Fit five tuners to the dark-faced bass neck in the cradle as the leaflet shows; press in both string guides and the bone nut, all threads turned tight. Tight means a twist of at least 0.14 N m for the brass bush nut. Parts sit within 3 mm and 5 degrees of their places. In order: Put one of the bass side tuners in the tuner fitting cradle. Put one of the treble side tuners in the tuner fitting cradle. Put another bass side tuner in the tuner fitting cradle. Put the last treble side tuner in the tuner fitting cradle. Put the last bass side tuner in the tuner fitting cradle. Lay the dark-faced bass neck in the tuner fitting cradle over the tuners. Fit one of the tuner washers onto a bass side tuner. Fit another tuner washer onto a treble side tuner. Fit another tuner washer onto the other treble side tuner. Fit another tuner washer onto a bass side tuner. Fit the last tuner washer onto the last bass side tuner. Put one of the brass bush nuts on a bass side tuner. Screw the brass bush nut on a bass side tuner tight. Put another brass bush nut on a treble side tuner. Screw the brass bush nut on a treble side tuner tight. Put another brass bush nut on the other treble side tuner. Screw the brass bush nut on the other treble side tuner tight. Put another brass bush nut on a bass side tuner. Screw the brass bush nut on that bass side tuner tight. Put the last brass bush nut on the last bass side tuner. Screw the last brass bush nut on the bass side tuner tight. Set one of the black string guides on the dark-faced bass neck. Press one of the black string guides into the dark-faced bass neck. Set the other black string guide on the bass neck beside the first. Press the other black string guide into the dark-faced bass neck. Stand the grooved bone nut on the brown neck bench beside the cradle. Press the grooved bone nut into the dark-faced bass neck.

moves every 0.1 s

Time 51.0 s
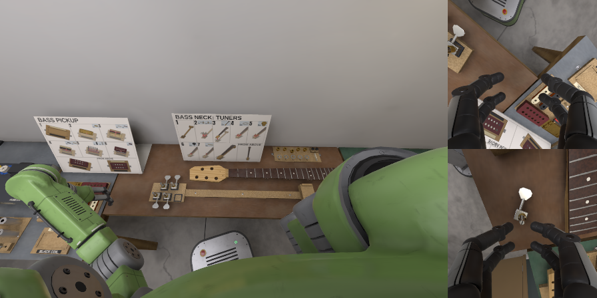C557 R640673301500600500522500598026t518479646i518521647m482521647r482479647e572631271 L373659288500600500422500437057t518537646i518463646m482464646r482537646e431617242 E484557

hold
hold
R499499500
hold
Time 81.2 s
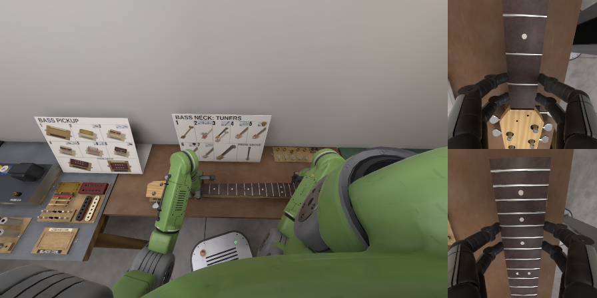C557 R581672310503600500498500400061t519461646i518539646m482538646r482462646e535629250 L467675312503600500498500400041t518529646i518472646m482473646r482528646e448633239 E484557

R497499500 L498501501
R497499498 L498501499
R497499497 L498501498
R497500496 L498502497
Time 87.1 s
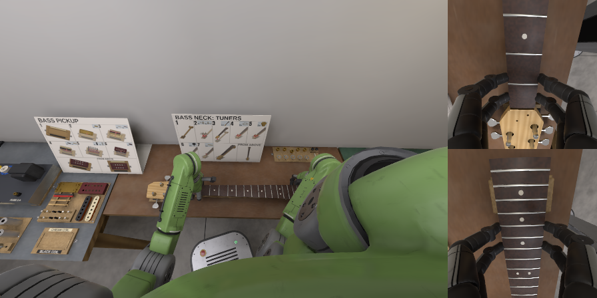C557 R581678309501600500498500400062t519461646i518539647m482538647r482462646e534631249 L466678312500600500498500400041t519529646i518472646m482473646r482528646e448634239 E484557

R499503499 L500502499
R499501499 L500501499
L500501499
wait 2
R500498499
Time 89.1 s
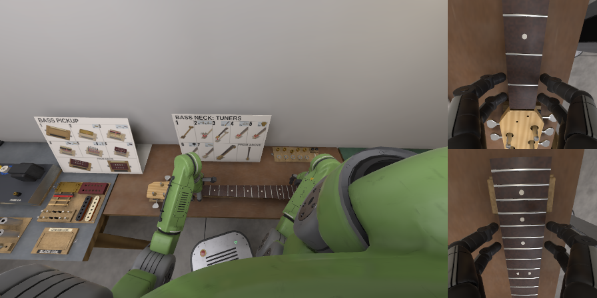C557 R582679309500600500498500400075t519455646i518546647m482546647r482455646e535631250 L467679312500600500498500400052t519535646i518466646m482466646r482534646e448634239 E484557

R499486499 L499484499t500501501m500498501r500501501
R499479502t500505500i500496500m500496500r500505500 L496475500
R498478508t500510500i500490500m500490500r500510500 L490471500500502501500
R496484517t500512500i500488500m500488500r500512500 L478474501500505501500
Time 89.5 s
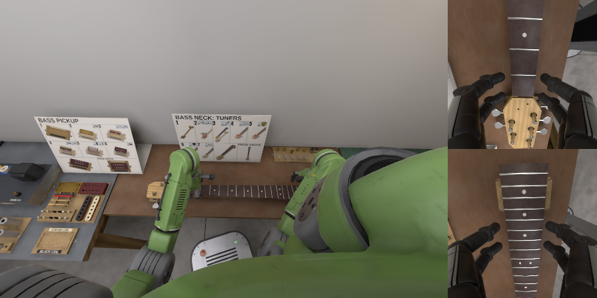C557 R581672311500600500498500400067t519460646i518542647m482542647r482459646e536629251 L465670312500600501497501400055t519536647i518464647m482464647r482535647e448631240 E484557

R495494528t500512500i500488500m500488500r500512500 L462483503500510500500
R494502537t500512500i500488500m500488500r500512500 L448491505500513500500
R493508543t500512500i500488500m500488500r500512500 L441495506500514500500
R492511546t500512500i500488500m500487500r500512500 L437495504499515501500
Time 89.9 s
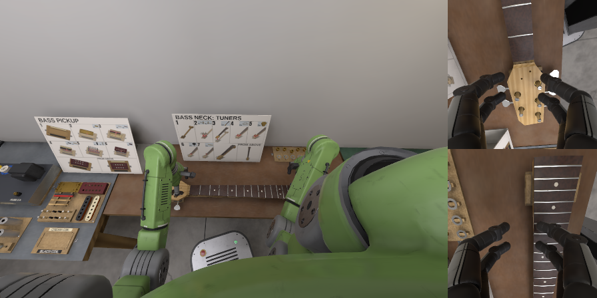C557 R579671323500600500498500400040t519473647i518530647m482529647r482471646e543630261 L448665314501600501482501402055t519536647i518464647m482464647r482535647e446627241 E484557

R492512547t500510500i500488500m500487500r500512500 L436495500500516501500e491484504
R492512547t500505500i500495500m500494500r500505500 L436495494500517501500e491485502
R492511546t500503500i500494500m500495500r500505500 L437495487500517501500e491489501
R493511543t500504499i500494498m500494498r500505498 L438495481500517501500e491491500
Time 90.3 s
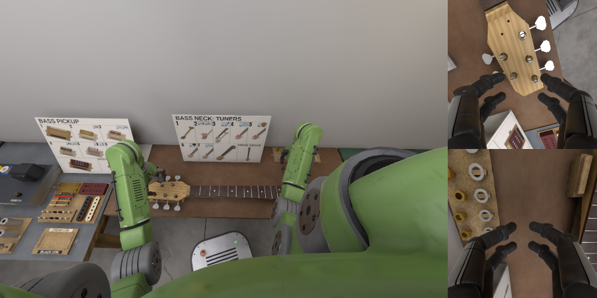C557 R576678343500600499498499400018t519484647i518518647m482517647r482482647e548631276 L422664313501600500460501409055t519536647i518464647m482464647r482535647e442622241 E484557

R494509538t500501500i500498500m500498500r500501500 L439494477500516501500e491490499
R494508532i500499500r500501500 L441495473500516502500e490490499
R496506525 L443495469500516502500e490491498
R497504516e501499509 L446495467500516501500e489490499
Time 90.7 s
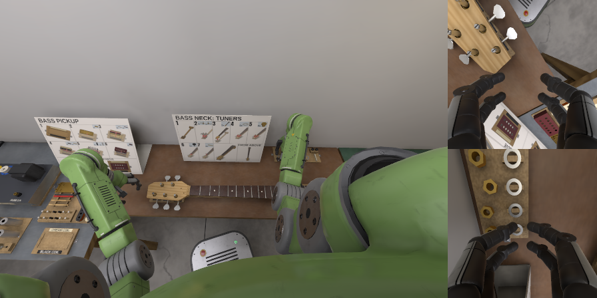C557 R573682360500600499498499400014t519485646i518515646m482515647r482485646e550629287 L394661301501600501437501422055t519536647i518464647m482464647r482535647e438618241 E484557

R499501507e501502506 L451495468499515501500
Re500502502 L458496471499512501500
L469497478500509501500
L479498486500506501500
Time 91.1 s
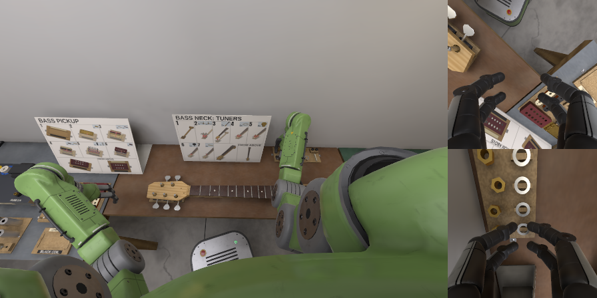C557 R573682362500600500498500400014t519485646i518515646m482515647r482485646e551630289 L376659290501600501424501435055t519536647i518464647m482464647r482535647e433614241 E484557

L490499493
hold
hold
hold
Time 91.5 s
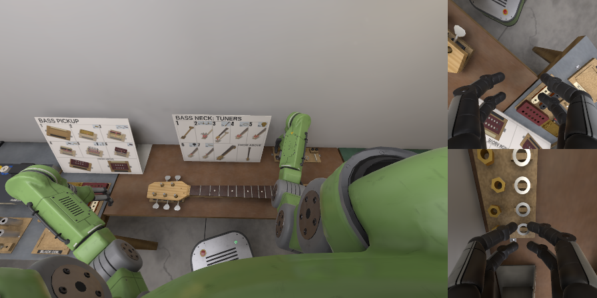C557 R573682362500600500498500400014t519485646i518515646m482515647r482485646e551630289 L374659288500600500422500437055t519536647i518464647m482464647r482535647e432614241 E484557

hold
hold
R501500499 L501500499
R501500499
hold
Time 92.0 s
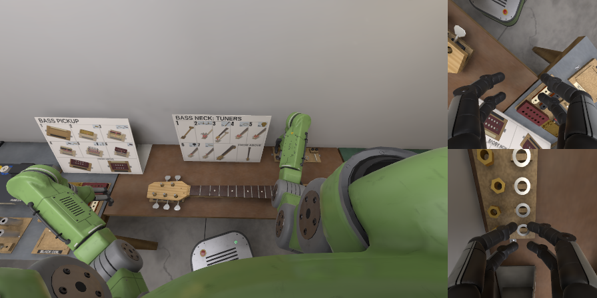C557 R573683362500600500498500400014t519485646i518515646m482515647r482485646e551630289 L374659288500600500422500437055t519536647i518464647m482464647r482535647e432614241 E484557

hold
R501503498e500507500
R502507498e500507500
R501509498
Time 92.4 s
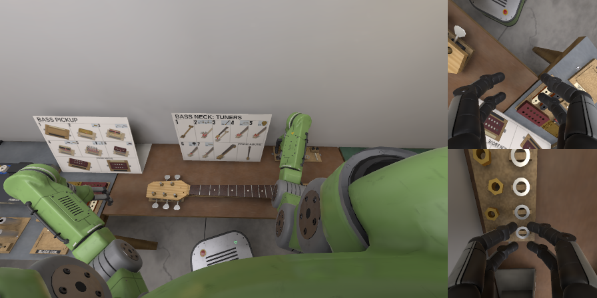C557 R574683362500600500498500400014t519485646i518515646m482515647r482485646e551630289 L374658288500600500422500437055t519536647i518464647m482464647r482535647e432613241 E484557

R500508499
R500508498
R500505499
R501502499
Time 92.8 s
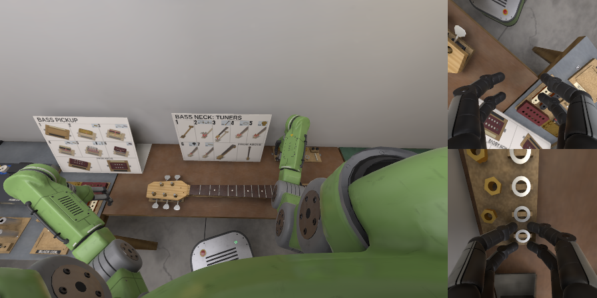C557 R574686362500600500498500400014t519485646i518515646m482515647r482485646e551630288 L374658288500600500422500437055t519536647i518464647m482464647r482535647e432613241 E484557

R500501499
hold
Rt500502500i500497500m500496499r500502500
Rt500505500i500495500m500494499r500504500
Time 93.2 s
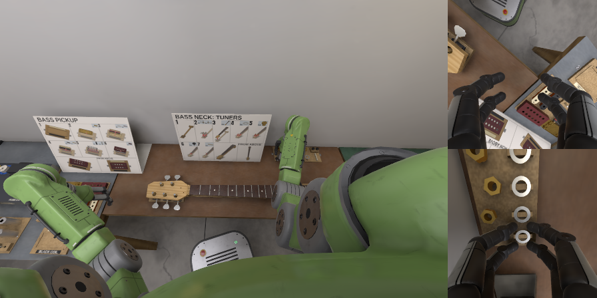C557 R574686362500600500498500400013t519486647i518515647m482514647r482485646e551631288 L374658288500600500422500437055t519536647i518464647m482464647r482535647e432613241 E484557

Rm500494500
Rt500505500i500495500m500495500r500504500
Rt500505500i500495500m500496500r500504500
Rt500505500i500495500m500495500r500504500
